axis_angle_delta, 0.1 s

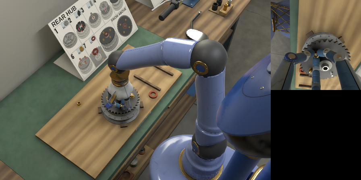R 420 24 112, -1 0 -100, 96 -27 -1, 9, tips 0 -12 146, 11 5 146, -11 7 146. Camera -63 538 1157, 37 -46 -80, -77 -63 0

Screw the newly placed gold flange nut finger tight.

position: 0.0 0.0 0.1; rotation: 0.00 0.00 -1.00 28.0; gripper: 0.0; thumb: 0.0 0.9 -0.4; index: -1.1 -0.5 -0.7; middle: 1.1 -0.8 -0.7
